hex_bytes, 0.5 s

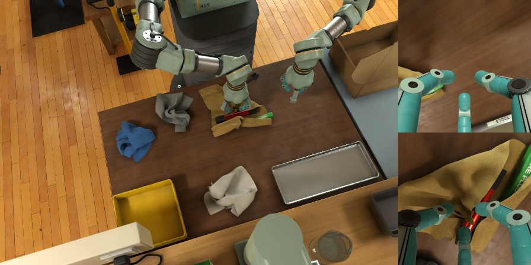R 54 1103 612, 0 100 0, 12 0 -99, 35, tips 0 -26 147, 23 13 146, -22 13 147. L 265 1054 630, 0 100 0, 96 0 28, 32, tips 0 24 146, 21 -12 146, -21 -12 146. Base. Camera 1953, -7 91 42, 100 7 0

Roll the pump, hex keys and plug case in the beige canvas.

8047FA87B80281670CC09800800800800800800800800800800800800800800800C50800800800800800800800800800800800800
